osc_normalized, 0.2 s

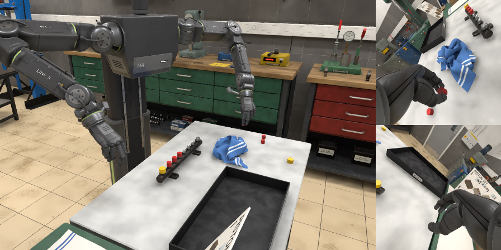R 401 -362 176, 0 -1 -100, 97 25 -1, 31, tips 13 18 105, 20 61 105, 5 61 106, -8 34 55, -18 33 50. L 351 343 82, 0 0 -100, -76 65 0, 11, tips 13 -26 104, 20 -50 105, 5 -50 105, -8 -34 51, -18 -33 46. Base. Camera 1074 -710 603, -66 63 -40, 69 73 1

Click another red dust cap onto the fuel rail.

[-0.002, 0.000, 0.001, 0.000, 0.000, 0.000, 0.24, 0.000, 0.000, 0.000, 0.000, 0.000, 0.000, 0.000, 0.000, 0.000, 0.000, 0.000, 0.000, 0.000, 0.000, 0.000, -0.026, -0.149, 0.089, 0.004, -0.004, -0.161, 1.00, 0.000, 0.000, 0.000, 0.000, 0.000, 0.000, 0.000, 0.000, 0.000, 0.000, 0.000, 0.000, 0.000, 0.000, -0.007, 0.000, 0.000, 0.000]
